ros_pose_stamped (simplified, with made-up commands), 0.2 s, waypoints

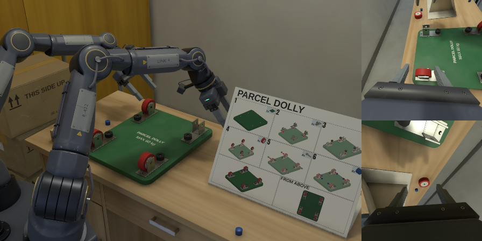R 637 -316 875, 28 -42 -86, 92 39 11, 76. L 644 23 865, 11 -72 -68, -98 2 -17, 66. Base. Camera -411 -912 1550, 70 52 -50, 59 -81 -2
right_pose: {position: {x: 0.6372, y: -0.3163, z: 0.8755}, orientation: {x: 0.545, y: 0.796, z: -0.097, w: 0.244}}
right_gripper: {position: 0.0761}
left_pose: {position: {x: 0.6437, y: 0.0234, z: 0.8650}, orientation: {x: 0.619, y: -0.678, z: 0.329, w: 0.222}}
left_gripper: {position: 0.0663}
base: {forward: 0.0000, left: 0.0000, turn_left: 0.000}

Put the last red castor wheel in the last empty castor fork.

right_pose: {position: {x: 0.6760, y: -0.3616, z: 0.8487}, orientation: {x: 0.503, y: 0.788, z: -0.180, w: 0.305}}
left_pose: {position: {x: 0.6439, y: 0.0234, z: 0.8648}, orientation: {x: 0.619, y: -0.678, z: 0.329, w: 0.222}}
